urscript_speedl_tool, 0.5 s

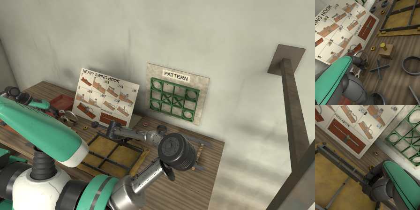R -134 768 745, -4 100 5, 32 -4 95, 0, tips 15 41 123, 22 56 125, 3 54 124, -10 42 56, -21 38 54. L -567 754 886, 1 100 0, -90 1 -44, 89, tips 15 5 125, 23 -99 125, 6 -98 125, -10 -40 66, -21 -39 59. Base. Camera 851, 4 57 82, 100 -6 0

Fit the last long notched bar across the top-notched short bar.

speedl(in_tool([0.039, -0.013, 0.051, 0.00, 0.02, -0.02]), a=5) # right
rq_move(255) # right
set_thumb([0.000, 0.000, 0.000]) # right
set_index([0.000, 0.000, 0.000]) # right
set_middle([0.000, 0.000, 0.000]) # right
set_ring([0.000, 0.000, 0.000]) # right
set_little([0.000, 0.000, 0.000]) # right
speedl(in_tool([-0.059, 0.044, 0.094, -0.01, -0.01, 0.17]), a=5) # left
rq_move(20) # left
set_thumb([0.000, 0.000, 0.000]) # left
set_index([0.000, 0.000, 0.000]) # left
set_middle([0.000, 0.000, 0.000]) # left
set_ring([0.000, 0.000, 0.000]) # left
set_little([0.000, 0.000, 0.000]) # left
set_base([0.000, 0.000, 0.000])
